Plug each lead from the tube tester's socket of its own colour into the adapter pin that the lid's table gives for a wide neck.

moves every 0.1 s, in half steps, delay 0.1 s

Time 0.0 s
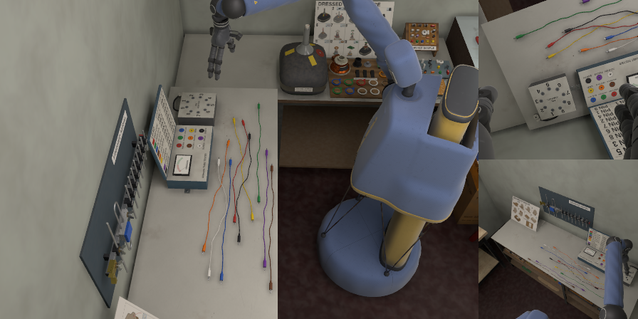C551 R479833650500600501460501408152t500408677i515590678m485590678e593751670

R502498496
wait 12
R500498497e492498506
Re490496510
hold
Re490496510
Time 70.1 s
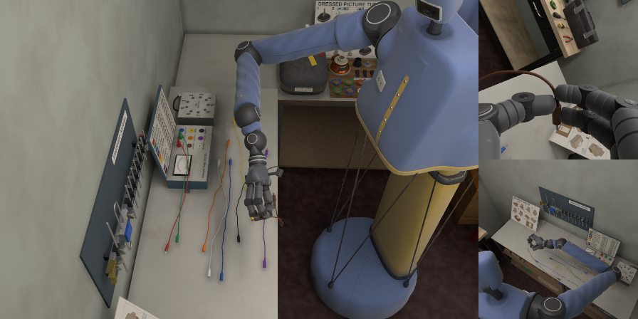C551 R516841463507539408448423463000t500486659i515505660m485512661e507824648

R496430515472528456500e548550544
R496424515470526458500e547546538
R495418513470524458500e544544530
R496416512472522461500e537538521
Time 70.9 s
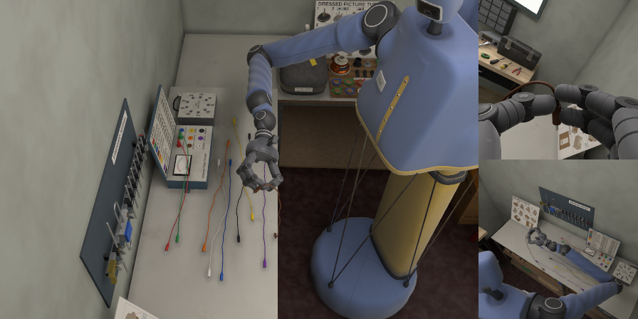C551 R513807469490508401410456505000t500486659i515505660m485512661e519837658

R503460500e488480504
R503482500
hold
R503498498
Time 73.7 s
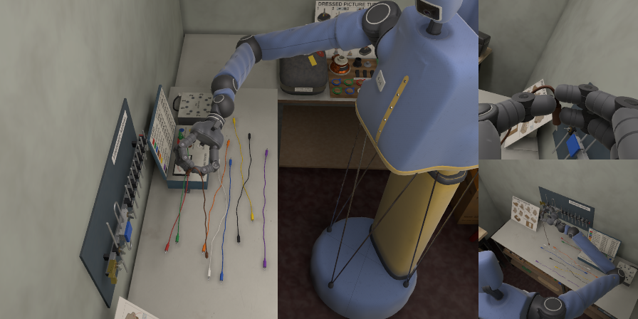C551 R458791473461510408415457531000t500486659i515505660m485512661e508822654

R413494513524548478500
R427500518520546476500
R444510528514536478500
R465526544505524479500e495484506
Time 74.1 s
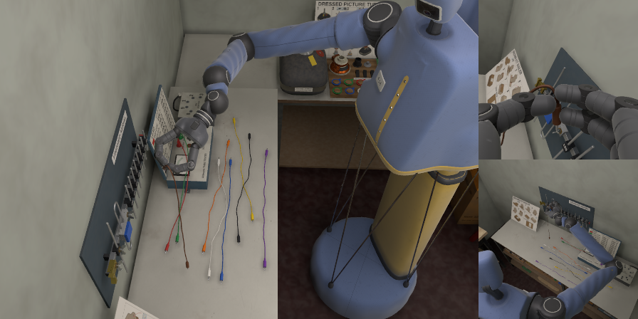C551 R439792477439529426422463550000t500486659i515505660m485512661e500811645

R486542564497512482500e519510548
R501556580491506484500e541532579
R506568589488504484500e555544596
R509572592486502483500e566546600
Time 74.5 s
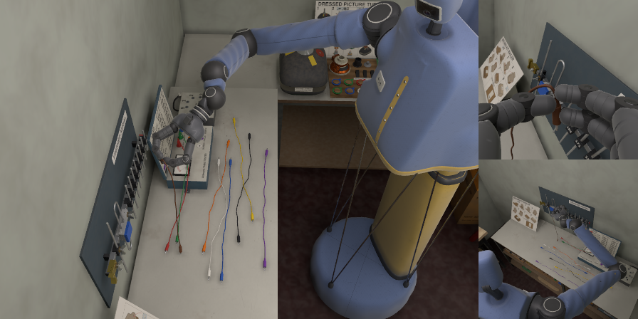C551 R436803492437535430422475558000t500486659i515505660m485512661e504812653

R507574593483502483500e574544604
R507574593481504484500e580540603
R508572595481504487500e585534599
R508570595482506488500e587530595
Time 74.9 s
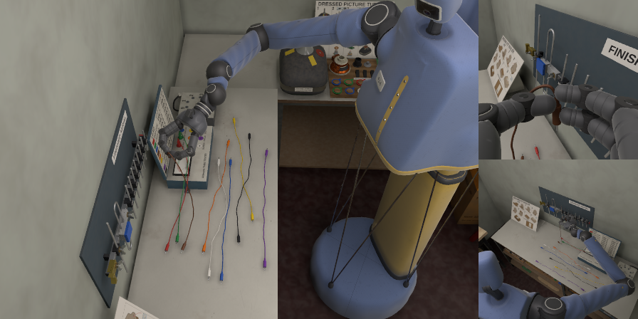C551 R437819512440533427422493562000t500486659i515505660m485512661e518821674

R508572597483506490500e589522591
R508572597483508493500e591518587
R508574597482508496500e589512581
R507572596484508499500e588508575
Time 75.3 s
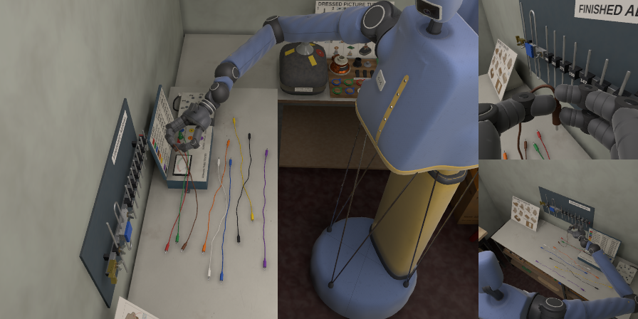C551 R438834534438529427425507566000t500486659i515505660m485512661e537826693

R506570599486508500500e585504567
R506572599487508502500e580500561
R508574597488508504500e573496554
R507572596492508506500
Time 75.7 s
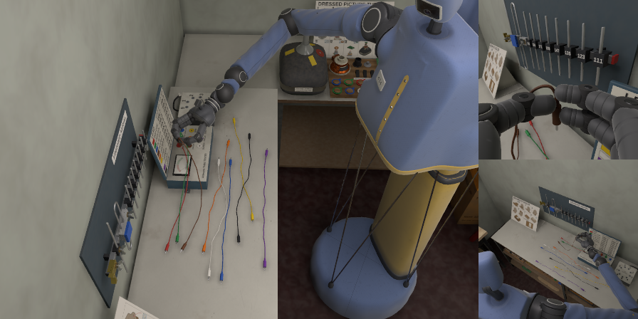C551 R439850555434521428429514569000t500486659i515505660m485512661e554826708

R507572596493508507500
R506572599494508509500
R507572596497506510500
R506576594498504511500e541494523
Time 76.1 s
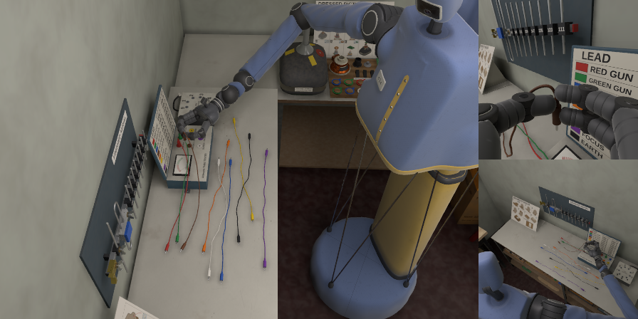C551 R440866577430514430431513572000t500486659i515505660m485512661e568825717

R504580593498504511500e533500516
R503580586500502510500
R502580572501502509500
R501576553502502506500
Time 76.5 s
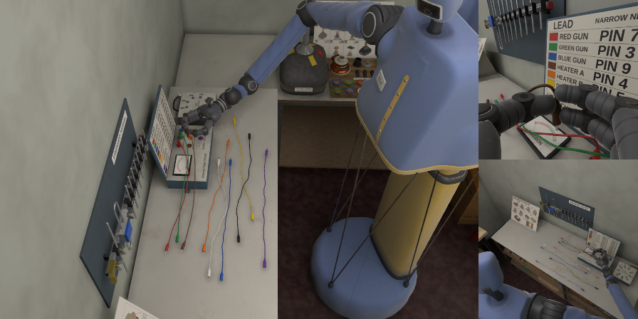C551 R440883596428509431432509572000t500486659i515505660m485512661e575824721

R500568534
R498554518
R499538506
R501520502
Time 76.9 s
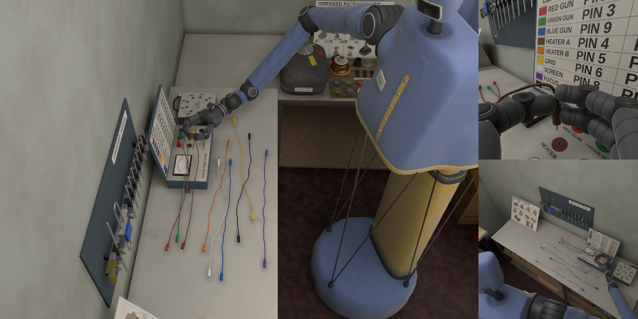C551 R440897603428508431432507573000t500486659i515505660m485512661e578830719

hold
R503498498
hold
hold
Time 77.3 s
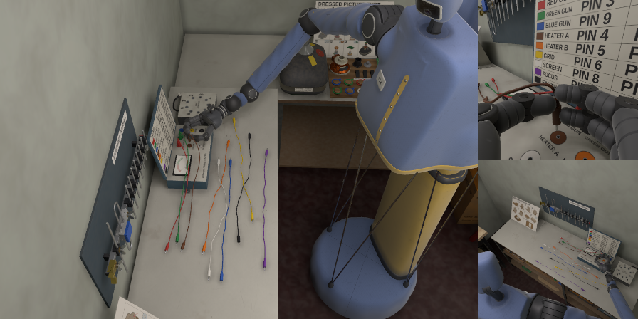C551 R440899603427508432432507573000t500486659i515505660m485512661e578832718

hold
R502496499
R500494500
hold
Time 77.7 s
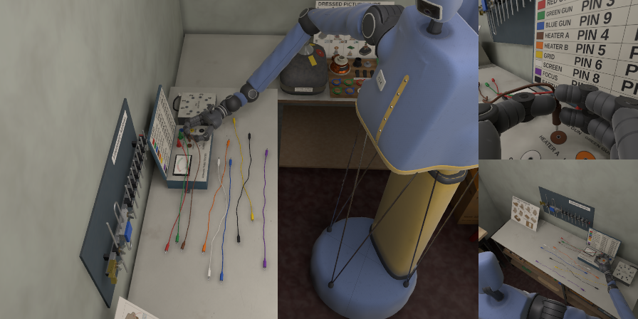C551 R440899603427508432432507573000t500486659i515505660m485512661e578832718

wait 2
R503498498
R503502498
R503508500e497504495
R504510502e497504495
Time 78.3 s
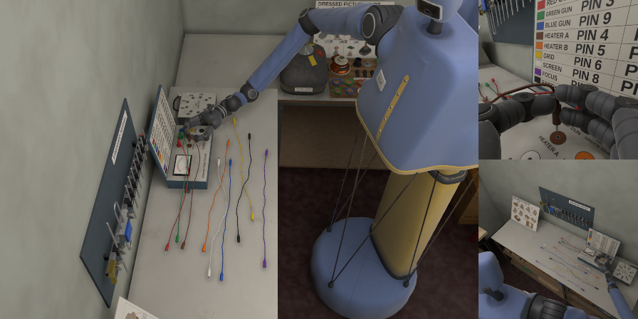C551 R440899603427508432432507573000t500486659i515505660m485512661e578832717

R504508502
R500506497
R497504495
R495504493
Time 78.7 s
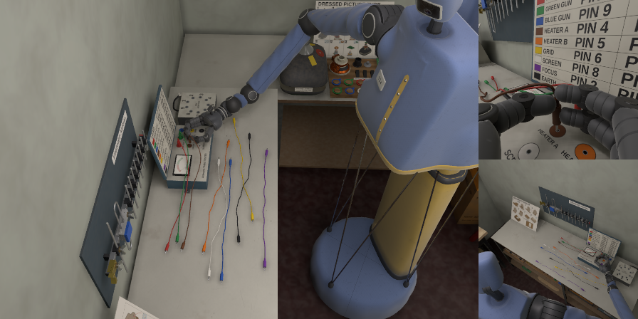C551 R440902604427508432432507573000t500486659i515505660m485512661e578833717

R499504496
R500504497
R503504500
R503504500
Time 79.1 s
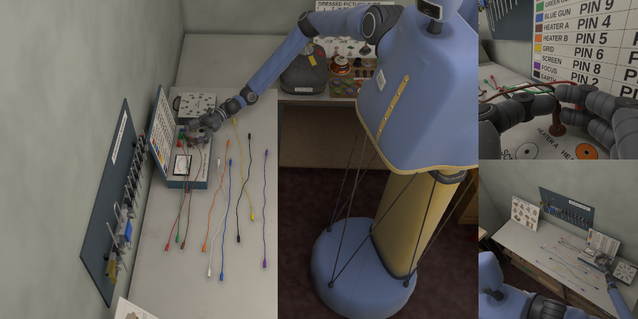C551 R439903603427508432432507573000t500486659i515505660m485512661e577834715

R503504498
R503504498t500505497i500497498m500495497
R502504499i500496498
R502506499m500494497
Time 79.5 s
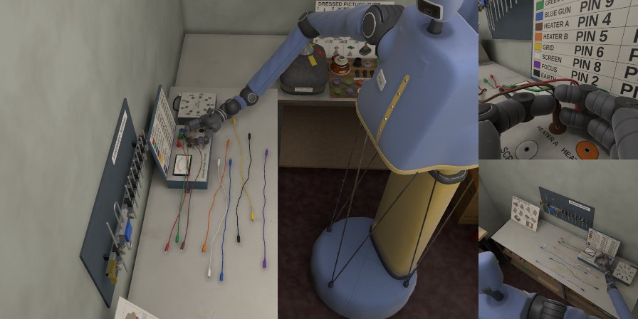C551 R439904603427508432432507573000t500486659i515505660m485512661e577835715

Rt500506497i500496498
R503504498i500496497
R503506498t500507496i500495497m500493497
R503508498
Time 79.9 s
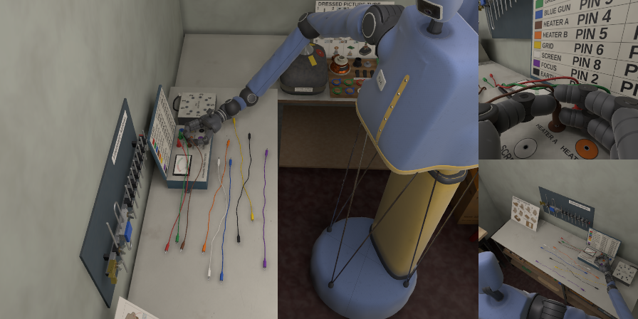C551 R439905603427508432432507573000t500486659i515504660m485512660e577836715

R504510499t500508495
R504512499i500494497m500492496
R502516499500500500500t500509495
R502518499
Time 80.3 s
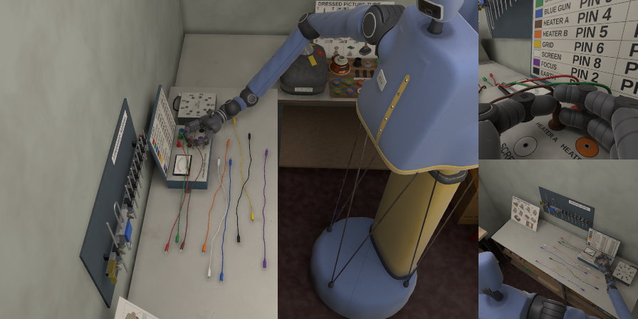C551 R439906603427508432432507573000t500486659i515504660m485512661e577836714

R504514499t500510494i500493496m500491495
hold
hold
R504508499m500490495
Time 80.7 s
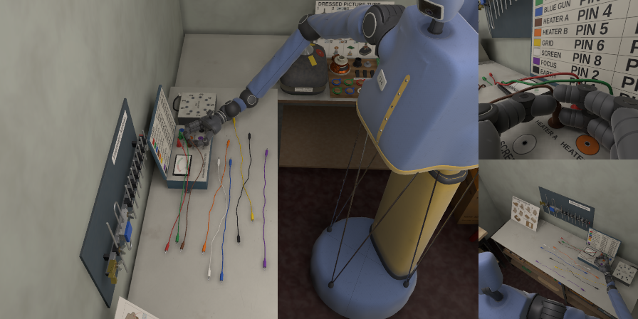C551 R439907603427507432432507573000t500486659i515504660m485512660e577837713

R504502499t500505496i500500498m500495497
Rt500497500i500511500m500504499
R507500503t500491501i500517500m500509500
R518496512t500490502i500517501m500510500
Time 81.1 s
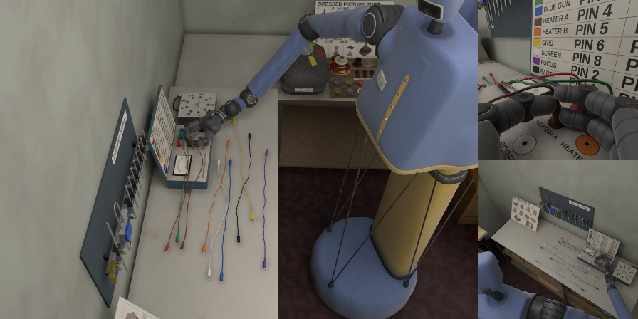C551 R439907603427508432432507573001t500486658i515506659m485512660e578837714

R531484520501498502500t500492500i500510501m500510501
R540474518509490506500t500497499m500507500e504452534
R542468507520482511500t500500499m500501500
R535464487529472516500
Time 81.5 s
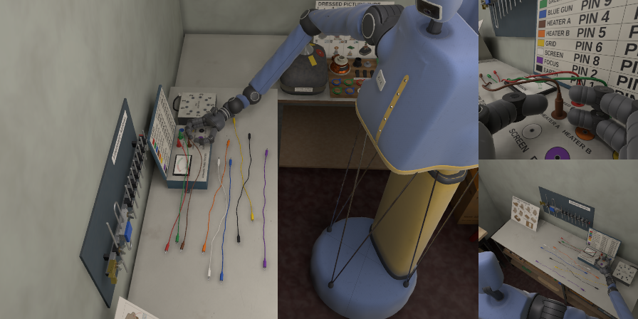C551 R444905606429509430430504571024t500476659i515521660m485523660e579831718

R533468467536462519500m500498500
R526470450536458523500
R518474443536456526500m500499500
R515480435532454528500
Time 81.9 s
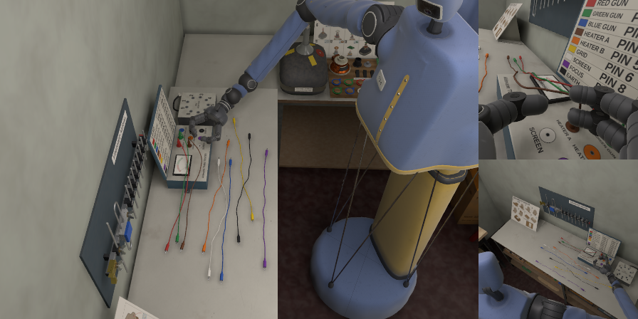C551 R451899600445518418417479551023t500477659i515522660m485522660e574818723

R513482435531454530500
R511486433529454531500
R509486433528454532500
R507488434526454533500e423484461
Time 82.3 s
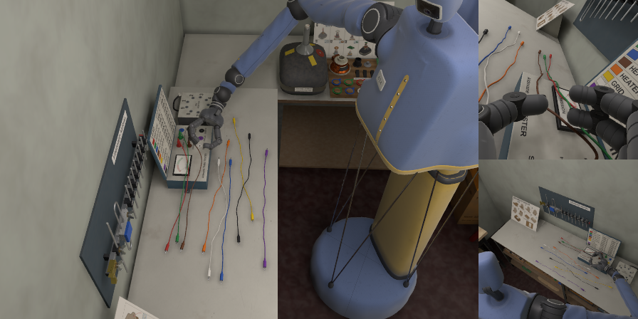C551 R454896587468528409414452516023t500477659i515522660m485522660e563814720

R504488433524454534500
R504488433524454534500
R506490432523454535500
R504492433523454535500
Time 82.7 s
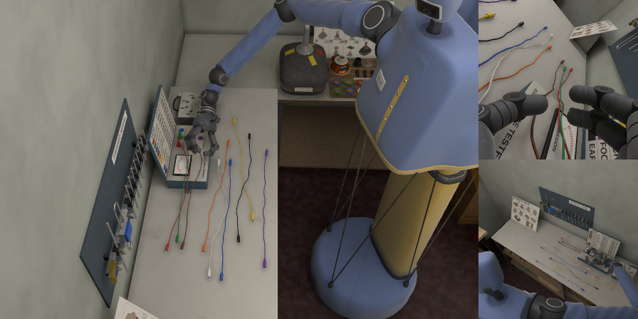C551 R456895573490539408429432479022t500477659i515522660m485522660e547811712

R505494430522454534500
R503494429520454535500
R505494430520454535500e414468426
R505494430520454535500e416462423
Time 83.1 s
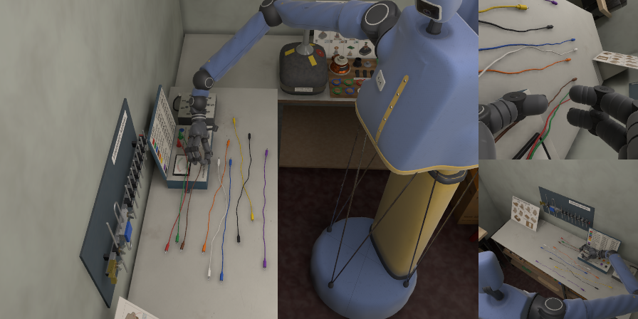C551 R456895559508551415461423450022t500477659i515522660m485522660e531808699

R505494430518454536500e417462417
R505496428520452535500
R505498428520454535500
R506498425520454535500
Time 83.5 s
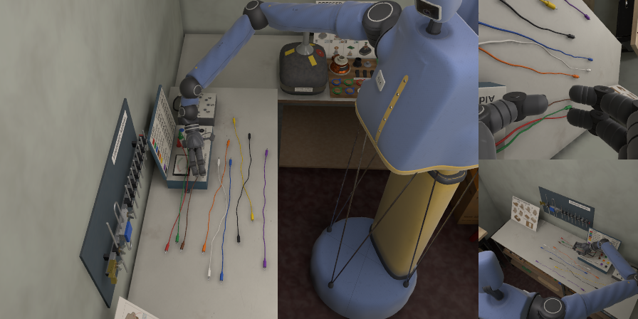C551 R457895545520566427502425433022t500477659i515522660m485522660e514800683

R507500424520454535500
R506498422520452532500
R507500419520452532500
R507502417520454532500e441450372
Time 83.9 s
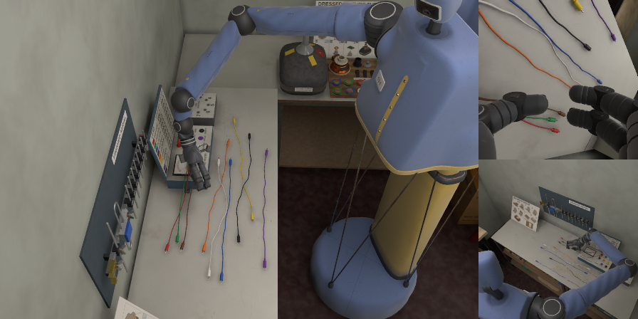C551 R458896529524580445543440432022t500477659i515522660m485522660e500792662

R509504415522454531500
R506504412522454531500
R507508409524456530500
R507512407525458529500
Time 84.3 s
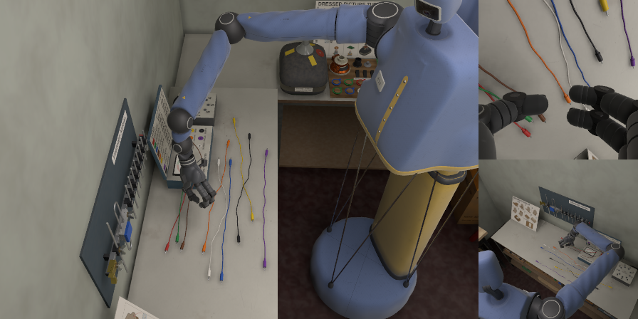C551 R459897512520592465576463446022t500477659i515522660m485522660e489781634

R509512405525458529500e485478334
R509516405525460524500
R507520407523464523500
R507524419521472519500
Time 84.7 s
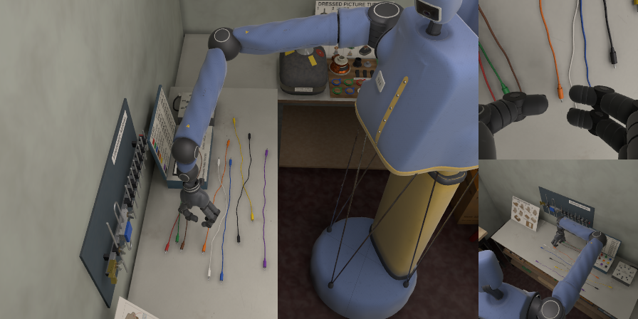C551 R459901493510599487594487469022t500477659i515522660m485522660e486775601

R508526435516480516500
R506526457510488510500
R504524475503494505500
R503514490
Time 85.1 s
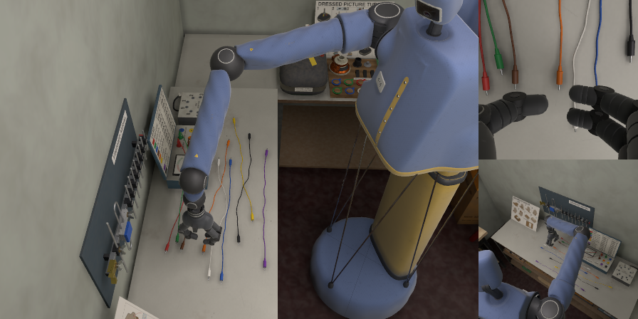C551 R459907480500600499599500484022t500477659i515522660m485522660e489775576

hold
R503498498
hold
hold
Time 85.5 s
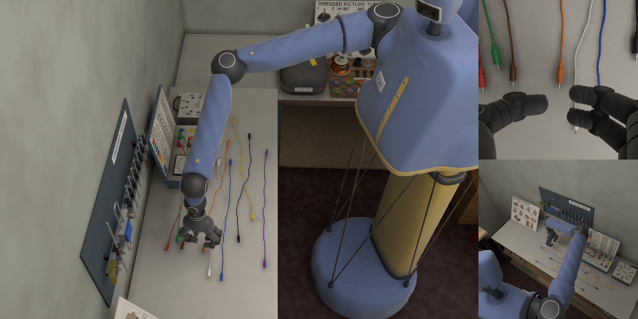C551 R460909478500600499599500485022t500477659i515522660m485522660e489776574

hold
R503498500
R503500500
R503500500
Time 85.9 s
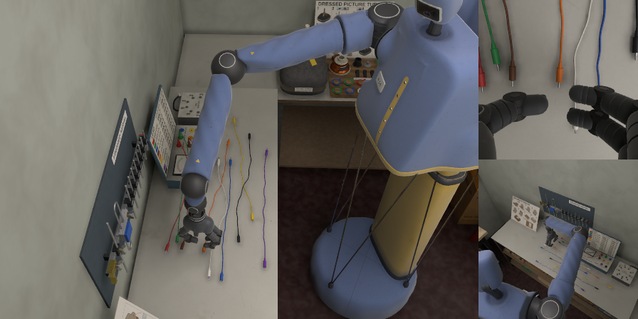C551 R460909478500600499599500485022t500477659i515522660m485522660e489776574

hold
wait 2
R503504505
R505512514
R508524521502500499500
